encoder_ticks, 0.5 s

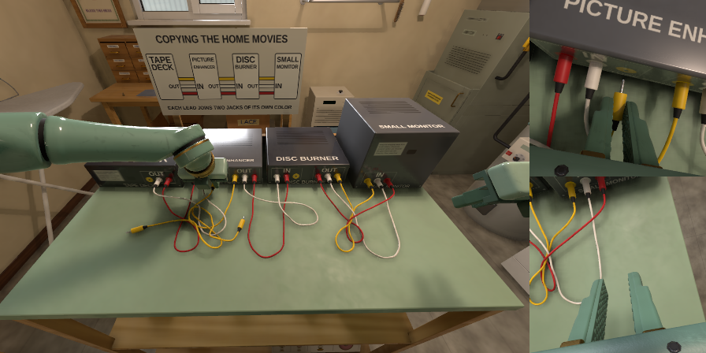R joints 135 90 -109 134 113 -99 74, 427 -378 174, 45 -1 -89, 0 -100 1, 22. L joints 111 30 -114 96 -130 73 -125, 606 151 48, 44 2 -90, 2 -100 -1, 11. Torso joints 271. Base. Head 0 41. Camera 178 0 454, 75 0 -66, 0 -100 0
3589,3069,805,3567,3330,917,2895,22,3306,2394,750,3143,572,2875,622,11,271,0,0,2048,2048,2519

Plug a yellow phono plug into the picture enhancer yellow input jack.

3589,3069,805,3567,3330,917,2895,22,3299,2382,753,3107,585,2866,602,0,271,0,0,2048,2047,2518
